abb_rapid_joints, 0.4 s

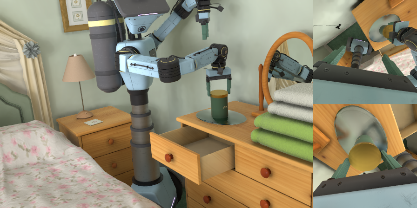R joints 84 41 -79 96 91 -95 123, 472 -192 275, -3 8 -100, -93 -37 0, 90. L joints 133 2 -101 68 -47 99 -116, 405 -30 539, 0 0 -100, 0 -100 0, 110. Torso joints 251. Camera 584 -1906 720, -24 93 -27, 97 22 -9
T_ROB_R: MoveAbsJ [84.2,41.3,-78.9,95.8,90.6,-95.1,122.6], vmax, fine, tool0;
T_ROB_R: g_MoveTo 90.4;
T_ROB_L: MoveAbsJ [133.0,2.4,-101.1,67.8,-47.0,98.8,-115.5], vmax, fine, tool0;
T_ROB_L: g_MoveTo 110.0;
Set_torso [251.3];

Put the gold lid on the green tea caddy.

T_ROB_R: MoveAbsJ [84.7,39.9,-80.8,97.0,87.2,-96.3,124.9], vmax, fine, tool0;
T_ROB_R: g_MoveTo 60.1;
